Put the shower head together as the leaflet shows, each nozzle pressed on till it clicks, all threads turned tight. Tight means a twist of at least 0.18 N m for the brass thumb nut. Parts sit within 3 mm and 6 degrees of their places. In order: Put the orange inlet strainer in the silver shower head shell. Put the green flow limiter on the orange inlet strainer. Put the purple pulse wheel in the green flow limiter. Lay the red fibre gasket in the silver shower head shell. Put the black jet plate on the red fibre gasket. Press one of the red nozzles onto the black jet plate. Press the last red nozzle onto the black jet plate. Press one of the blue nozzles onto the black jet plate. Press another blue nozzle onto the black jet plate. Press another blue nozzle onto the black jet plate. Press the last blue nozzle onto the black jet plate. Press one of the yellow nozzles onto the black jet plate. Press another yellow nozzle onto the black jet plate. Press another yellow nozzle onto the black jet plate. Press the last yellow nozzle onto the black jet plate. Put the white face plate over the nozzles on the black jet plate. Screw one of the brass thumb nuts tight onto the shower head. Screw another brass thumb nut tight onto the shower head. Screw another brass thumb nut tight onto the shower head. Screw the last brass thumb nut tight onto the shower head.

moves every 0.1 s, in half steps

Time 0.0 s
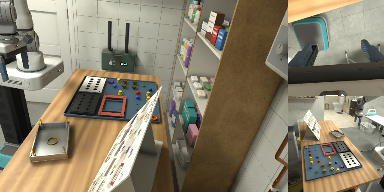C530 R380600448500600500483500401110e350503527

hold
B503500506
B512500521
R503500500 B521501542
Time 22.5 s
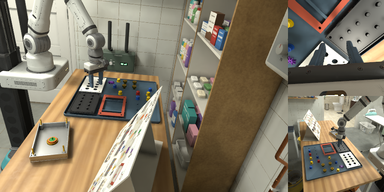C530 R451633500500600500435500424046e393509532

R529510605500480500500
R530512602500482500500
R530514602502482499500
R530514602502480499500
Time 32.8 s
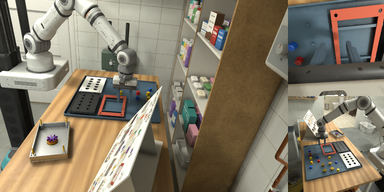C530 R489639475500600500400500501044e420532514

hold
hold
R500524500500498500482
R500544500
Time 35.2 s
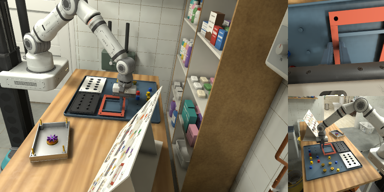C530 R489650475500600500400500500013e423537512

R494472494
R486446483500498500500
R467442457500496500500
R451458433500494500500
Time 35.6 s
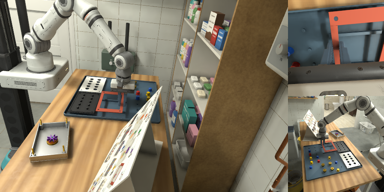C530 R485642470500600500400500498013e419533512

R442472418500492500500
R440478417500490500500
R439482415500490500500
R440484414498492501500
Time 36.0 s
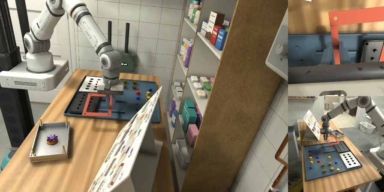C530 R473637453501600500400501492013e411531504

R440486414498492501500
R440488417501492502500
R439490415500492500500
R439492415500492500500
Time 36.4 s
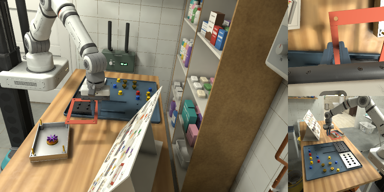C530 R461634435501600500401501486013e405532496

R439494415498492501500
R439494415498492501500
R440498417500492500500
R444500421500492500500
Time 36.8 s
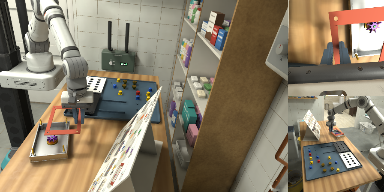C530 R448633417501600500402501480013e399537487

R452506431498492501500
R462510448498494501500
R479508471
hold
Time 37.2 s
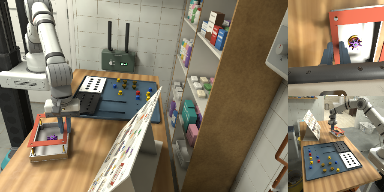C530 R440635406501600500403500476013e396542480

R500500500
hold
R500502500
R501510502
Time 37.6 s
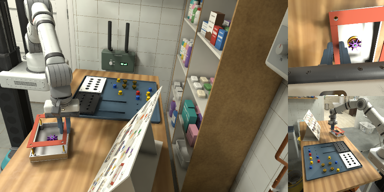C530 R440635405500600500403500476013e396542480

R499520503
R499522503
R500518500
R500518500
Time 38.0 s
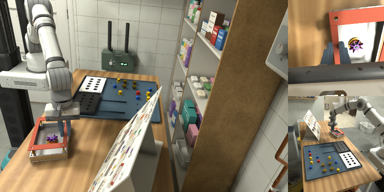C530 R440639406500600500403500476013e397543479

R500522500
R500524500
R500524500
R500518500
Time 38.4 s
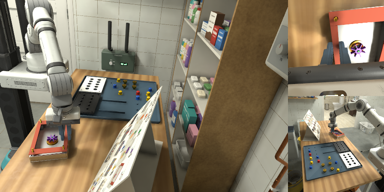C530 R440644406500600500403500476013e397545478

R500512500
hold
hold
R498506501500500500510
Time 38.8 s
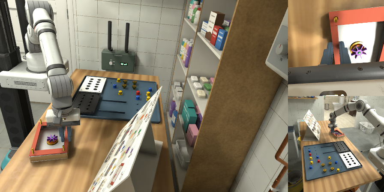C530 R440645406501600500403500476013e398546478

R498506501500500500509
hold
hold
hold
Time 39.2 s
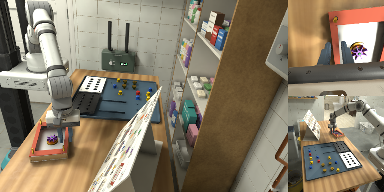C530 R440646406501600500403500476022e398546478

hold
R500498500
hold
hold
R500472509500500500540
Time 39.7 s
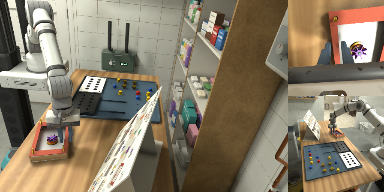C530 R440646406500600500403500476022e398546478

R500448525500502500540
R500446557498504501540
R501466587500508500535
R502480602500510500500
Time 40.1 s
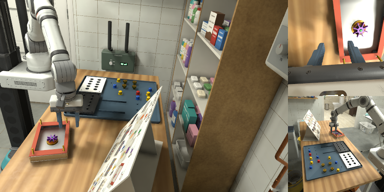C530 R440636419501600499402500480055e396534487

R501484605500510500500
R500490606503510501500
R501494607503510501500
R500496606503510501500
